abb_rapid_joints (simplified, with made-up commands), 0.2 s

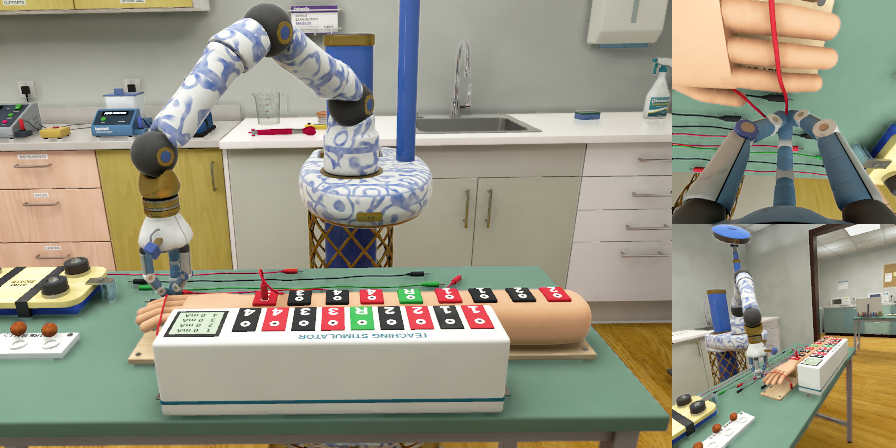R joints 32 54 -7 78 8 48 73, 509 -332 868, 1 0 -100, -42 -91 0, 0, tips 0 -3 148, 5 5 148, -6 5 147. Torso joints 581. Base. Camera 1352 -22 1297, -94 -1 -34, -1 100 -2
MoveAbsJ [32.3,54.2,-7.0,78.4,8.1,47.8,73.2], v10, fine, tool0;
g_MoveTo 0.0;
Set_thumb [0.0,-3.3,147.6];
Set_index [5.3,5.4,147.8];
Set_middle [-5.9,5.5,147.3];
Set_torso [580.9];
Set_base [0.0,0.0,0.0];

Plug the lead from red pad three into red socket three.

MoveAbsJ [32.8,54.1,-6.9,80.2,8.1,46.1,72.5], v60, fine, tool0;
g_MoveTo 19.2;
Set_thumb [0.0,14.7,136.7];
Set_index [-17.3,-10.3,130.2];
Set_middle [15.5,-9.0,130.9];
Set_base [-0.1,0.0,0.0];
